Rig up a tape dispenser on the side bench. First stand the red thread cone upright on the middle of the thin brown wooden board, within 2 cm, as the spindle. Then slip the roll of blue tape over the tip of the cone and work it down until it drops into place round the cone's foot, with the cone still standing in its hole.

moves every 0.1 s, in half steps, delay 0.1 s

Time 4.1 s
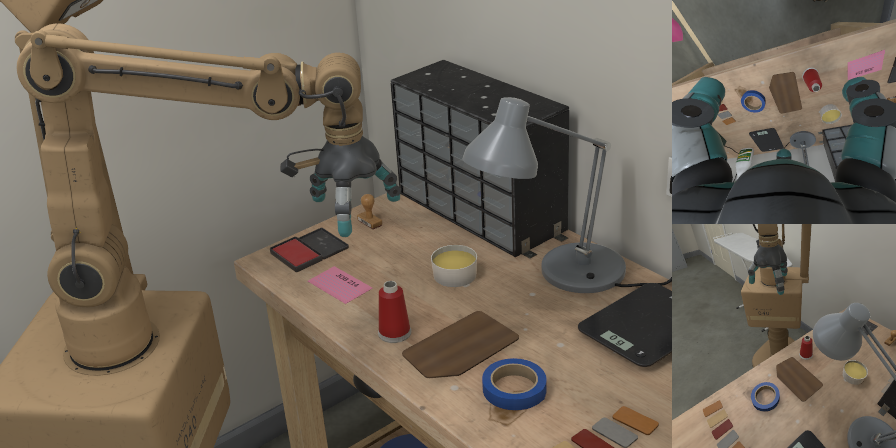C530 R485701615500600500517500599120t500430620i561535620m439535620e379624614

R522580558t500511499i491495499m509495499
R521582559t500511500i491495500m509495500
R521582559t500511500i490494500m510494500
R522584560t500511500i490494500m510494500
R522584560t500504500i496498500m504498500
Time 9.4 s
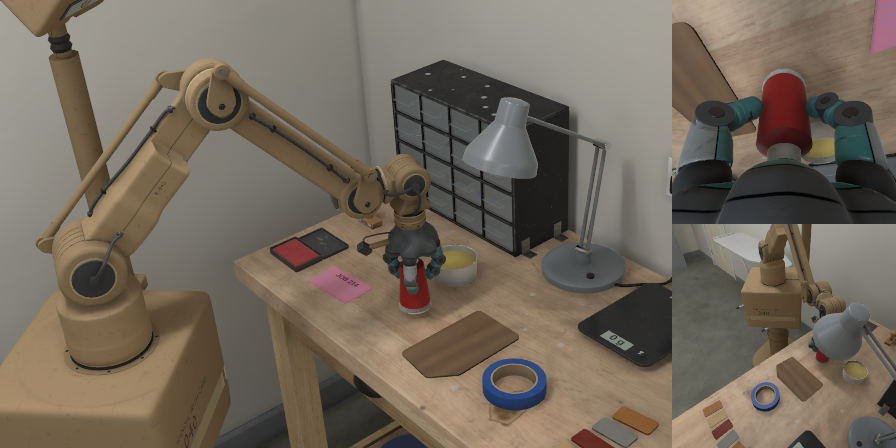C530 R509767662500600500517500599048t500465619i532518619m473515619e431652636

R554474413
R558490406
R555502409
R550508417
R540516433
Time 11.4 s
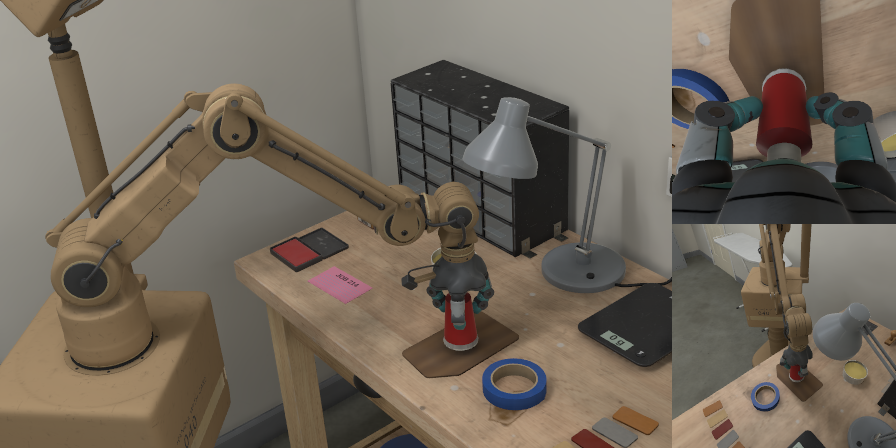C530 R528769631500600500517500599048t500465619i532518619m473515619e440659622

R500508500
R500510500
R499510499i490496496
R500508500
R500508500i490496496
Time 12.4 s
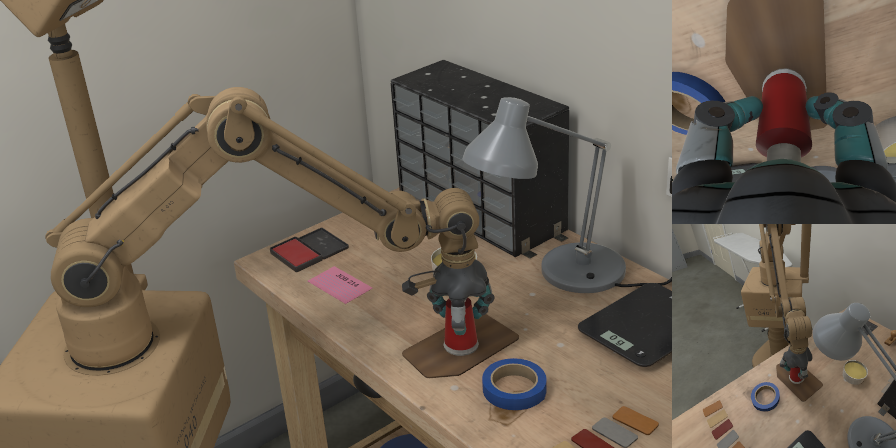C530 R528772631500600500517500599048t500465619i532518619m473515619e441661622

Ri490496496
Ri490496496
Rt500505498i493497497m506497497
R497498500t500501499i498499499m502499499
R497492500t500499500i501500500m499500500
R500480500
R500464500t500499500m499500500
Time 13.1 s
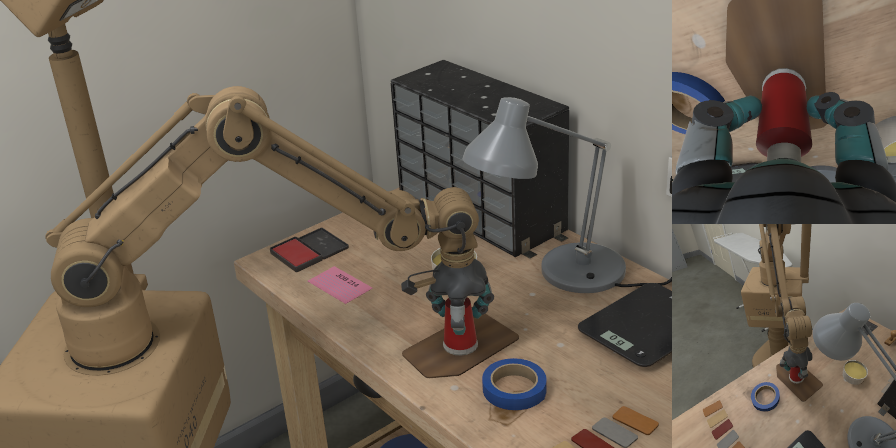C530 R527771631500600500517500599051t500463619i533519619m472516619e441660622

R499442499t500499500i501500500
R501424496t500497500i503502500m496502500
R512422476t500493500i507504500m490505500
R527432451t500490500i509505500m488507500
R544460426t500488500i511506500m487508500
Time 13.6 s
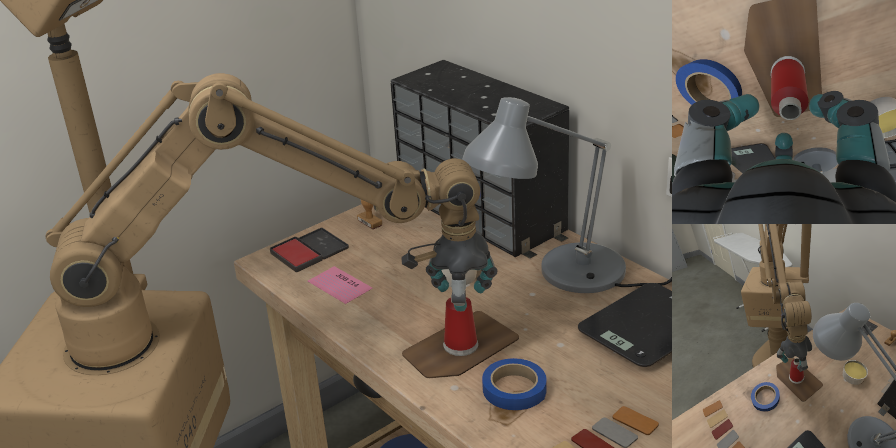C530 R530753626500600500517500599064t500457619i538522619m465520619e435653619

R552484411t500488500i511507500m487507500
R556500404t500488500i512507500m488507500
R552506406t500488500i512507500m488507500
R547530414t500488500i511507500m488507500
R540554430t500488500i511506500m489507500
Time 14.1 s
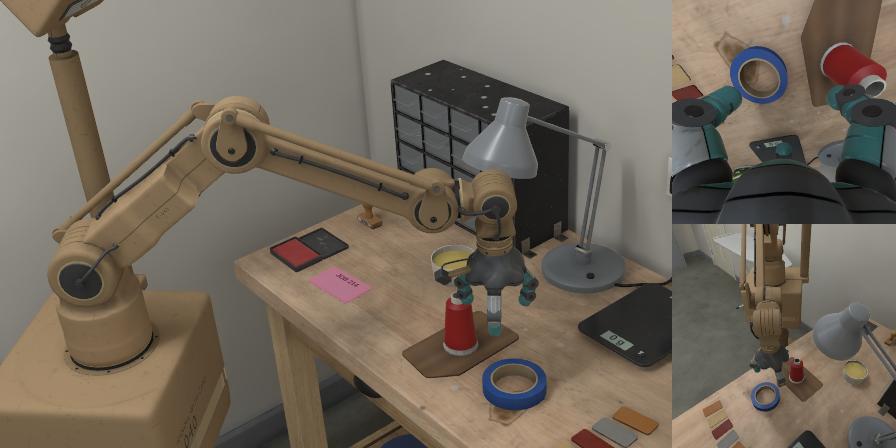C530 R543753603499600500517500599101t500439620i554531620m448530619e443663610

R528576454t500488500i511506500m489506500
R514580477t500489500i511506500m489506500
R504570493t500492500m491505500
R499552499t500495500m495503500
R497534500i500500501
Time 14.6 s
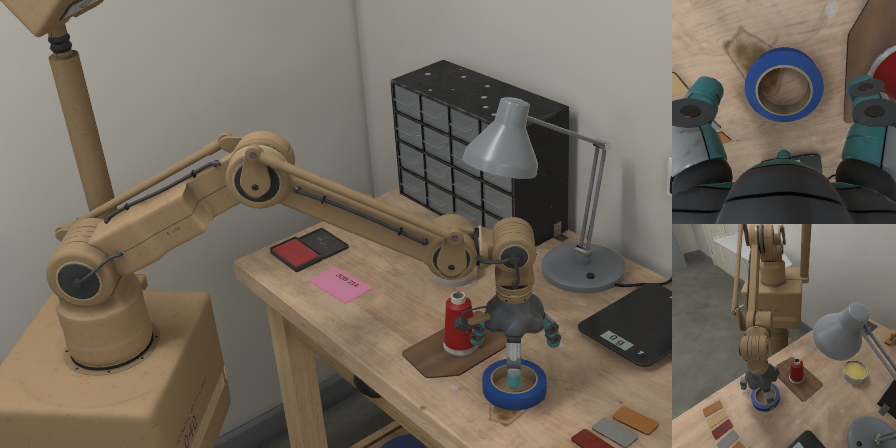C530 R547772597500600500517500599133t500424620i568539620m434538620e450675606

R499518501i499499500
R500506500
hold
hold
R500502500
R499514501t500504500i497498500m503498500
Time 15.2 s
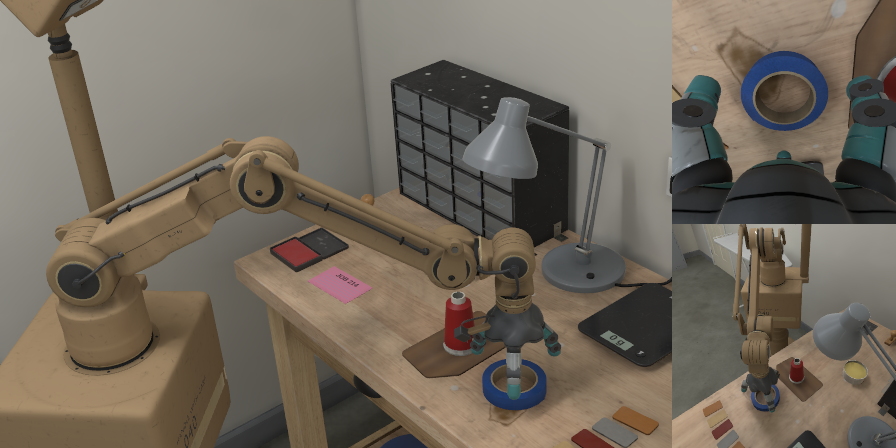C530 R547774597500600500517500599133t500423620i566538620m433538620e451677606

R497528500t500505500i496498500m504498500
R499538499i496498500m504498500
R500538500t500504500i496498500m504498500
R500530500t500504500i496498500m504498500
R499518501t500504500i496498500m504498500
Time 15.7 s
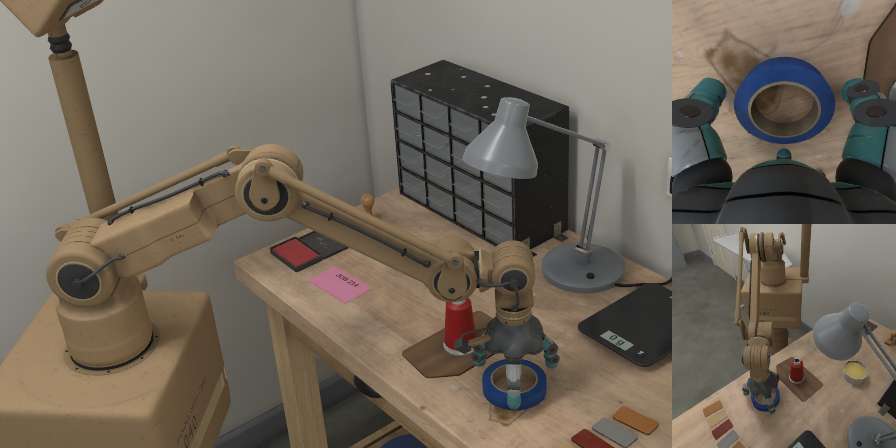C530 R547782597500600500517500599121t500429620i561535620m439535620e453682606

Rt500504500i496498500m504498500
R500502500t500504500i496498500m504498500
Rt500504500i496498500m504498500
Rt500504500i496498500m504498500
Rt500502500i501500500m504498500
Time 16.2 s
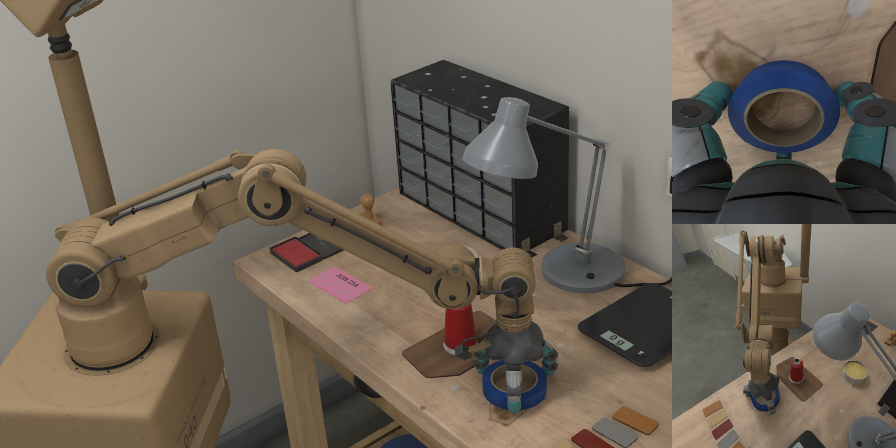C530 R547784597500600500517500599110t500434620i557533620m444533620e453683606

Rt500499500m504498500
Rt500503500i496497500
Rt500507501i490494501m507496501
Rt500511500i486492500m511494500
Ri488493500
R497494500
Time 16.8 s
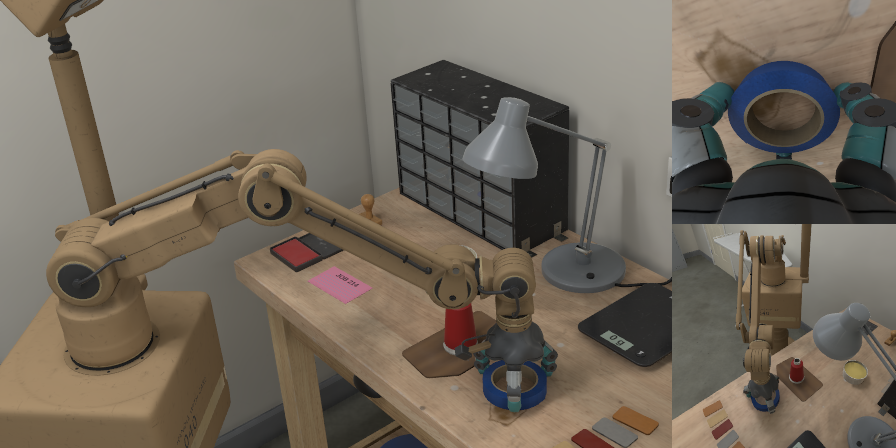C530 R547784597500600500517500599105t500436620i555532620m446531620e453683606

R497476500
R500454500
R500426500
R497406503
R493392507
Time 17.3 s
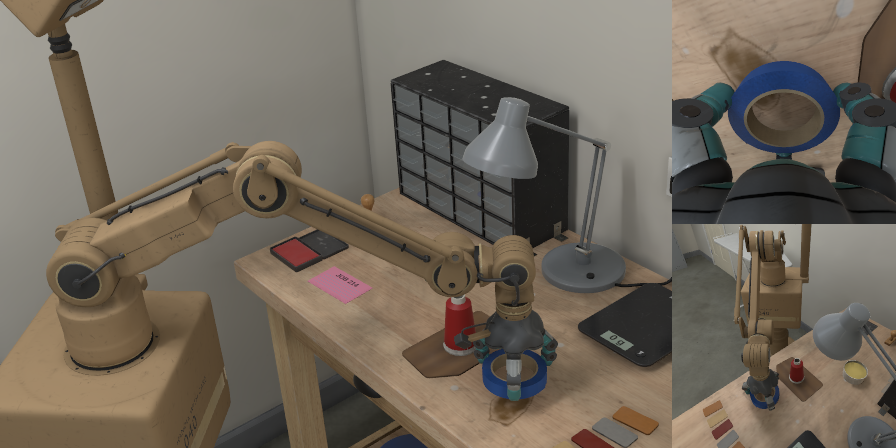C530 R547773597500600500517500599105t500437620i555532620m447531620e449674607

R489392517
R479404536
R466422556
R453452574
R446480587
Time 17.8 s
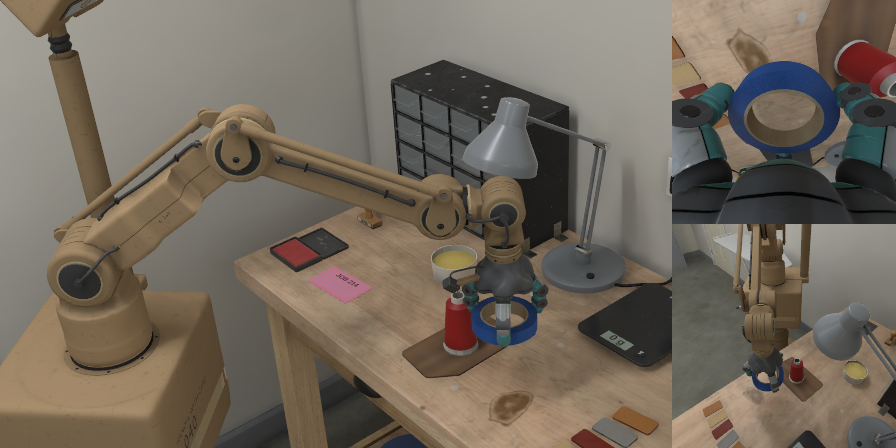C530 R543751604500600500517500599105t500437619i555532620m447531620e442661610

R446496590
R448500586
R456502571
R464506557i489493500m510493500
R479510536i489493500m510493500
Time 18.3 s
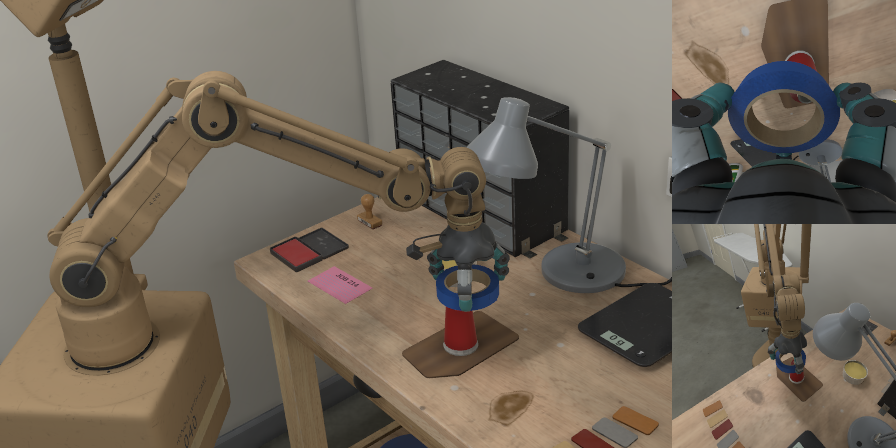C530 R529749627500600500517500598105t500437619i555532620m447531620e432650620

R488512519i489493500m510493500
R493508507i489493500m510493500
R497502503i489493500m510493500
Ri489493500m510493500
Ri489493500m510492500
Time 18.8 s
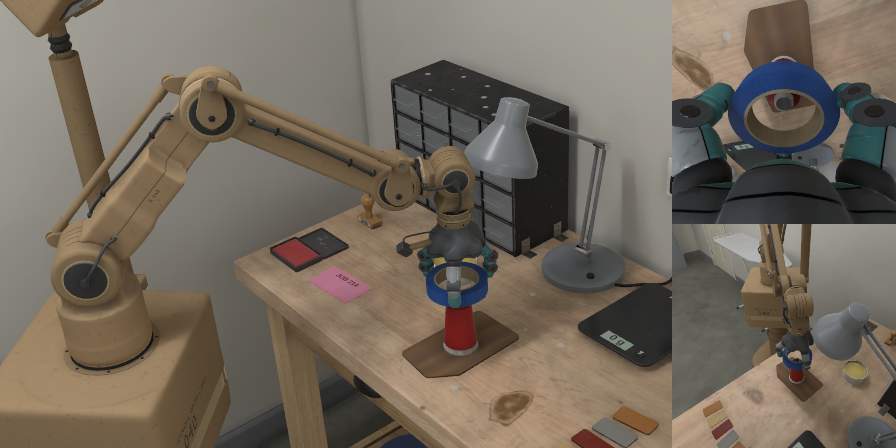C530 R527751631500600500517500599105t500437619i555532620m447531620e432650621

R500502500i489492500m510492500
R499514499i489492500m510492500
R499530499i489492500m510492500
R500548500i489492500m510492500
R500560500i489492500m510492500
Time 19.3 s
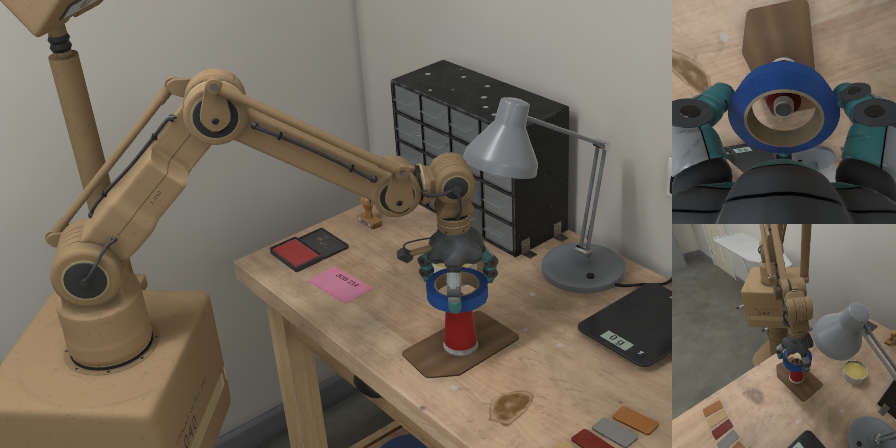C530 R527755631500600500517500599105t500437619i555532620m447531620e433651621

R500564500i489492500m509492500
R500564500i489492500m509492500
R500556500i489492500m509492500
R500544500i489492500m509492500
R499530499i489492500m509492500
